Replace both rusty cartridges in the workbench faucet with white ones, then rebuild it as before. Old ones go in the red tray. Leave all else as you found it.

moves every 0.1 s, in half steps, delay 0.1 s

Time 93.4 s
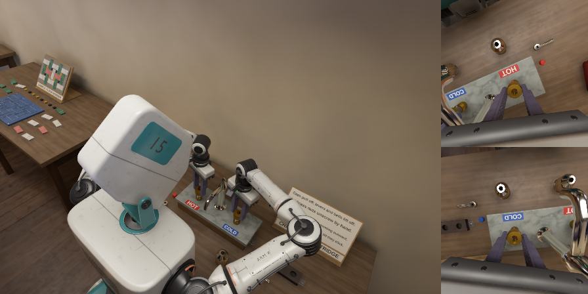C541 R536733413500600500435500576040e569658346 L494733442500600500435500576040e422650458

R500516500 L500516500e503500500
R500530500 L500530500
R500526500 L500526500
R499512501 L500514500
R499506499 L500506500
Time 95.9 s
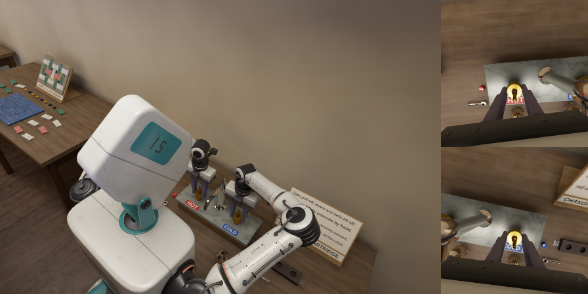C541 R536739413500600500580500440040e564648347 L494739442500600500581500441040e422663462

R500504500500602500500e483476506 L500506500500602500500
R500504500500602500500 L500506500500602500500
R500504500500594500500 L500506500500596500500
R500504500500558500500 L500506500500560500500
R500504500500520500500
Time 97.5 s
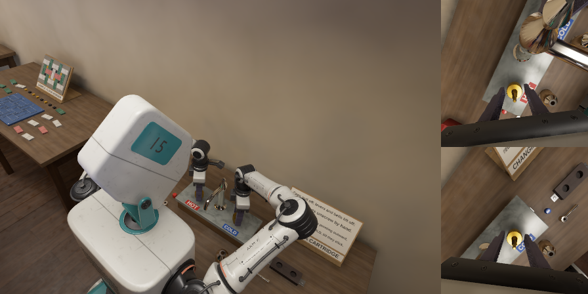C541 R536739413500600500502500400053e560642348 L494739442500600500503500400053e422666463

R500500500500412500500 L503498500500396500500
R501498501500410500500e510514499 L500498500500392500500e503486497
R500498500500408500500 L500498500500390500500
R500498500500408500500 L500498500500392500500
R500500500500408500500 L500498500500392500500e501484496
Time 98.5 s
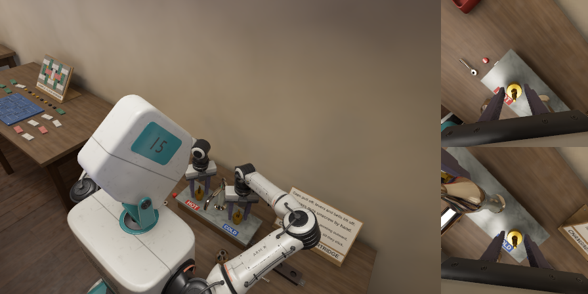C541 R536739413500600500600500503053e566652347 L494739442500600500595500533053e423660461

R500502500500408500500 L499500499500392500500e500482494
R500500500500408500500 L500500500500392500500
R500500500500410500500 L500500500501392501500
R500500500500410500500 L500500500500392500500e503484494
R500500500500408500500 L500500500500392500500
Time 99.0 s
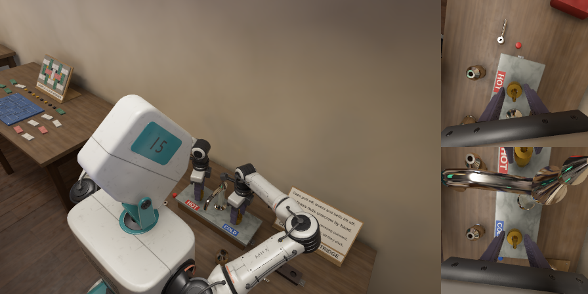C541 R536739413500600500554500584053e567656347 L494739442500600500509500600053e423656460

R499500499499408501500 L500500500500390500500
R500502500500408500500e503508500 L500500500500390500500e503482492
R501500501500408500500 L500500500500392500500
R500500500500410500500 L500500500500392500500e503480492
R500500500500410500500 L500500500500392500500
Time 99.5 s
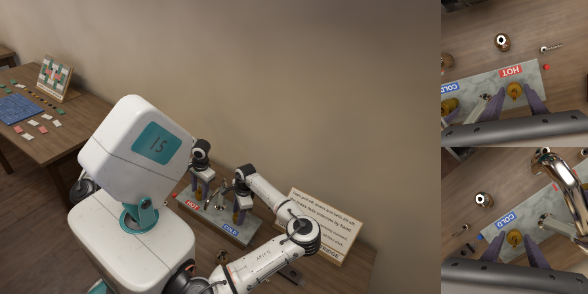C541 R536739413500600500469500595053e569659347 L494739442500600500419500558053e424651458

R500500500500408500500 L500500500500392500500e503478489
R500502500499408499500 L500500500500392500500
R500500500500408500500 L500500500500392500500e504476487
R500500500500408500500 L500500500500390500500
R500500500500410500500e501502499 L500498500501390499500
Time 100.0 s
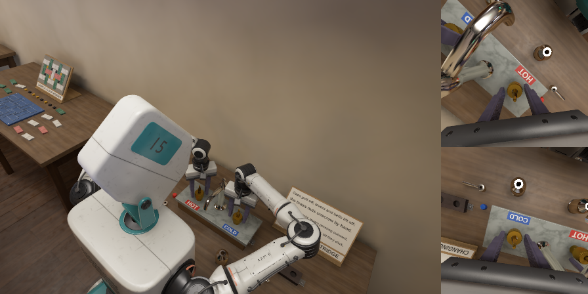C541 R536739413500600500407500537053e570663347 L494739442500600500409500459053e425645455

R500500500500416500500 L500500500501400499500
R500500500500448500500 L500500500500438500500
R500500500500482500500 L500500500
hold
R500500500500500500460 L500500500499500499460
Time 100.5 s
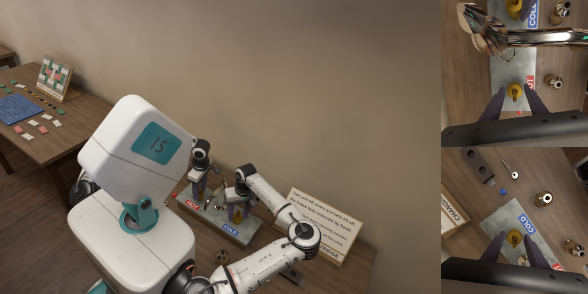C541 R536739413500600500402500479053e570664347 L494739442500600500456500410053e426641452

R500500500500500500460 L500500500500500500460e500494497
R500500500500500500460 L500500500500500500460
R500500500500500500460
R500500500500500500490 L500500500500500500490
R500500500500500500490 L500500500500500500490
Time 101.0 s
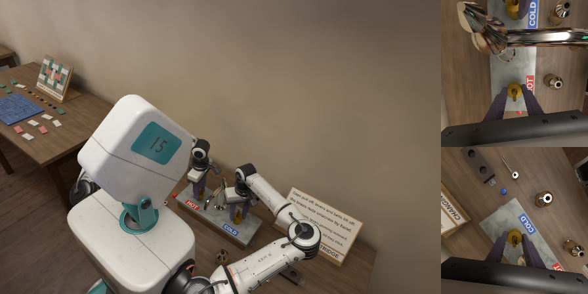C541 R536739413500600500402500479040e570664347 L494739442500600500457500410040e426640452

R500500500500508500490 L500500500500508500490
R500502500500546500500 L500502500500548500500
R500502500500588500500 L500502500500588500500
R500504500500606500500 L500502500500604500500e494524514
R500504500500608500500 L500504500500608500500
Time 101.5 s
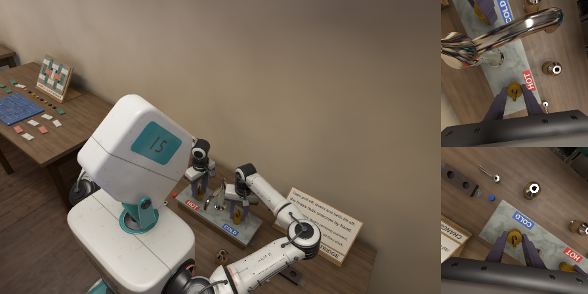C541 R536739413500600500403500524040e570663347 L494739442500600500422500438040e425643454

R500504500500608500500e496484501 L500504500500610500500e494522511
R500506500500610500500 L500506500500610500500
R500506500500610500500 L500506500500608500500
R500506500500608500500 L500506500500608500500e499522510
R500506500500608500500 L500506500500610500500
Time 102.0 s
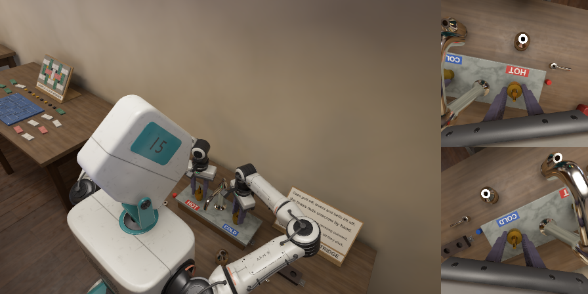C541 R536739413500600500472500596040e569660347 L494739442500600500407500536040e424650457

R500506500500608500500e494484503 L500506500500610500500e499520507
R500506500500608500500 L500506500500608500500
R500506500500608500500 L501506501500608500500e500518506
R500506500500610500500 L500506500500608500500
R500506500500610500500e491482503 L500506500500610500500
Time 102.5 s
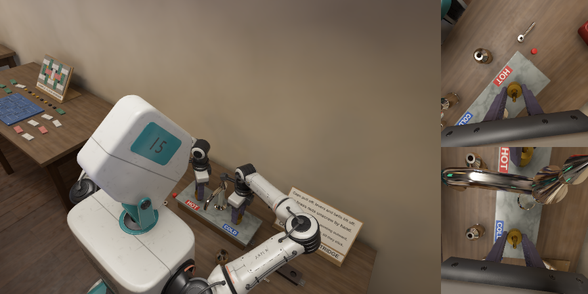C541 R536739413500600500568500573040e567656347 L494739442500600500484500599040e423654459

R500506500500608500500 L500506500500610500500
R500506500500608500500 L500506500500608500500e503512503
R500506500500610500500 L501506499500608500500
R500506500500610500500e489478503 L501506499500610500500
R500506500500608500500 L500506500500610500500
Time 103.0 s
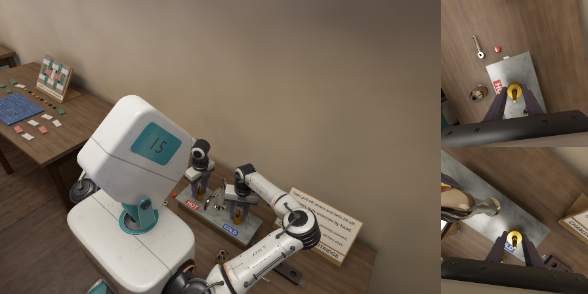C541 R536739413500600500599500488040e565651347 L494739442500600500570500571040e422659461

R500506500500608500500 L500506500500608500500e500510503
R500506500500608500500 L500506500500608500500
R500506500500608500500 L501506499500610500500
R500506500500610500500 L500506500500610500500e500512503
R500506500500610500500 L500506500500608500500
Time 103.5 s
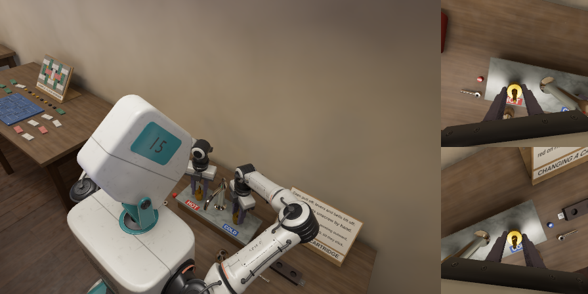C541 R536739413500600500530500405040e562645348 L494739442500600500594500465040e422662462

R500506500500608500500e477472506 L500506500500608500500
R500506500500608500500 L500506500500610500500
R500506500500608500500 L500506500500610500500e501508501
R500506500500602500500 L500506500500602500500
R500506500500564500500 L500506500500562500500
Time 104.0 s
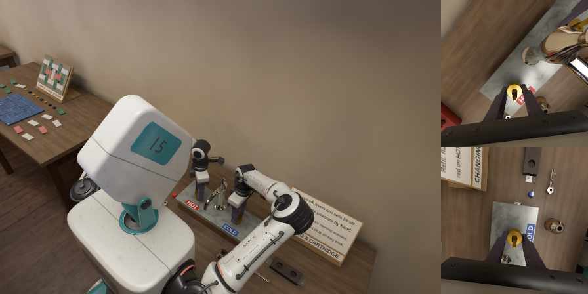C541 R536739413500600500441500419040e556638349 L494739442500600500528500404040e422665462

L500506500500522500500
hold
hold
R500506500500500500513 L500506500500498500513
hold
hold
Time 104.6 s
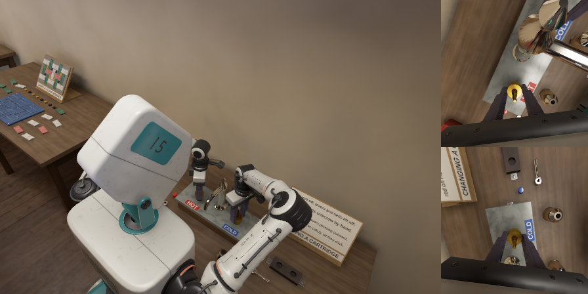C541 R536739413500600500421500439040e554636350 L494739442500600500500500400040e422666462

hold
R500502500500490500500 L500500500500492500500
R500498500500452500500 L500498500500454500500
R500498500500412500500 L500498500500412500500e500488497
R500500500500396500500 L501500499500394500500
